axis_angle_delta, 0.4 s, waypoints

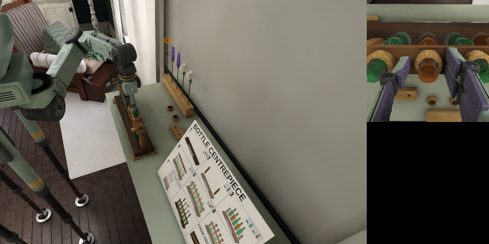R 546 -27 173, 0 0 -100, -1 100 0, 49. Base. Camera 427 -748 781, 34 63 -70, 91 -41 6

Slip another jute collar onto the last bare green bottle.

position: 0.0 0.0 1.0; gripper: 5.0
base: 0.0 0.0 0.0
